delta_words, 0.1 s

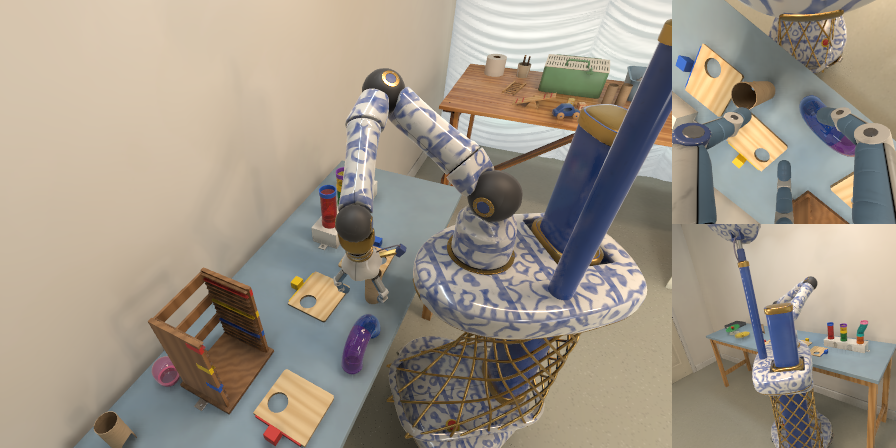R 37 747 643, 10 97 22, -35 24 -91, 84, tips 0 -50 147, 43 25 147, -43 25 147. Base. Camera 903, -3 65 76, 100 5 0

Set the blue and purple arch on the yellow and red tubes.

R right 8 down 16 near 28 ccw 2 tipright 1 open 1t500500500i500500500m500500500
